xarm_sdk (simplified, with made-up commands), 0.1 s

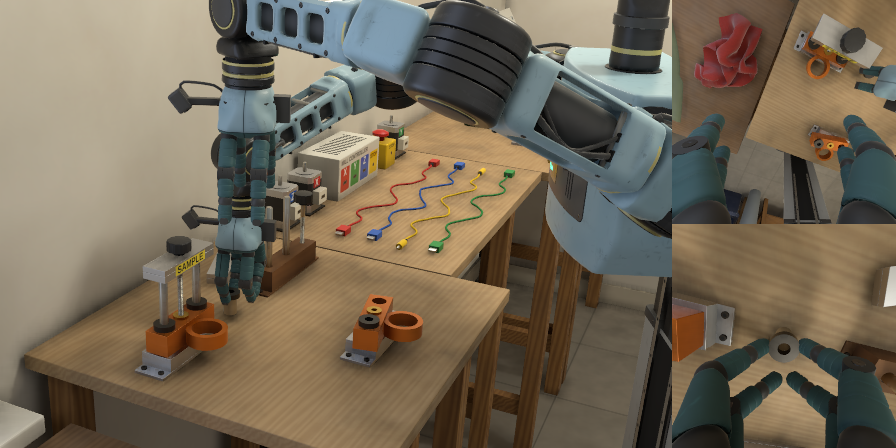R 562 -121 890, 0 -1 -100, -15 -99 1, 24, tips 19 -20 131, 19 20 131, -19 10 128, -19 -10 128. L 524 111 1131, 0 0 -100, 0 -100 0, 112, tips 19 66 131, 19 -66 131, -19 -66 131, -19 66 131. Base. Camera 404 1100 1477, 1 -93 -36, -100 -3 4
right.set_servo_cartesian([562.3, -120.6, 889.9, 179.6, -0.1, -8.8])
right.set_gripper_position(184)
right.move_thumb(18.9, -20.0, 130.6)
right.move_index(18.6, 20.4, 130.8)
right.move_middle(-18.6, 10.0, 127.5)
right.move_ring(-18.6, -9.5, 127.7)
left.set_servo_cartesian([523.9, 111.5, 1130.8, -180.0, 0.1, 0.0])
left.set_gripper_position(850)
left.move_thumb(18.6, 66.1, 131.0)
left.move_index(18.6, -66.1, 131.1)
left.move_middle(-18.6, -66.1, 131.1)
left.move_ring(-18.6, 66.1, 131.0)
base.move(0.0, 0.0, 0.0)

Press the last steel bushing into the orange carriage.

right.set_servo_cartesian([548.2, -116.8, 916.0, 179.5, 0.0, -11.8])
right.set_gripper_position(70)
right.move_thumb(18.9, -13.2, 128.8)
right.move_index(18.6, 8.5, 126.8)
right.move_middle(-18.6, 8.4, 127.0)
right.move_ring(-18.6, -8.9, 127.7)
left.set_servo_cartesian([523.8, 111.5, 1130.8, -180.0, 0.2, 0.0])
base.move(-0.1, 0.0, 0.0)
